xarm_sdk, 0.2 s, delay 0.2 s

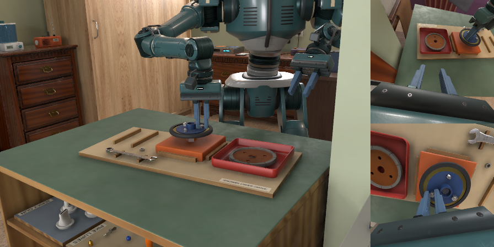R 525 -221 87, 0 1 -100, -1 -100 -1, 12. L 445 57 158, 55 -45 -70, -64 -77 -1, 36. Base. Camera 1516 -157 396, -95 -11 -30, -10 99 -4
right.set_servo_cartesian([525.4, -221.2, 86.6, -179.6, 0.1, -0.7])
right.set_gripper_position(94)
left.set_servo_cartesian([444.7, 57.4, 158.0, -179.5, -45.5, -39.8])
left.set_gripper_position(278)
base.move(0.0, 0.0, 0.0)

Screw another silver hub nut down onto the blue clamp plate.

right.set_servo_cartesian([525.0, -222.1, 86.5, -179.7, 0.5, -52.4])
right.set_gripper_position(55)
left.set_servo_cartesian([444.9, 57.1, 157.7, -179.5, -45.4, -39.8])
